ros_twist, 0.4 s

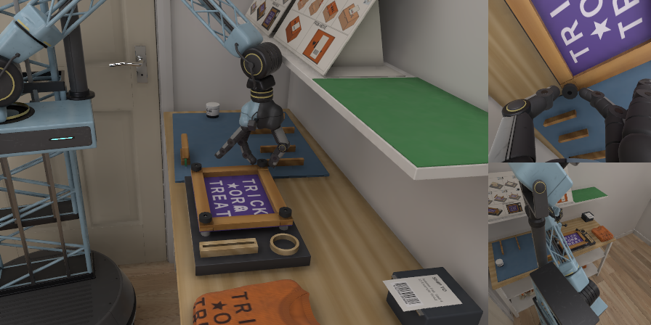R 331 668 90, 1 7 -100, -66 -75 -6, 35, tips 0 -30 176, 30 121 161, 0 28 178, -30 120 161. Base. Camera 1329 225 621, -83 32 -45, 34 94 4

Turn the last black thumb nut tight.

twist: {linear: {x: 0.002, y: 0.001, z: 0.007}, angular: {x: -0.03, y: -0.10, z: 1.44}}
gripper: {position: 0.035}
thumb: {thumb_x: 0.000, thumb_y: 0.000, thumb_z: 0.000}
index: {index_x: 0.000, index_y: -0.002, index_z: 0.001}
middle: {middle_x: 0.000, middle_y: 0.000, middle_z: 0.000}
ring: {ring_x: 0.000, ring_y: 0.000, ring_z: 0.000}
cmd_vel: {linear: {x: 0.000, y: 0.000}, angular: {z: 0.000}}
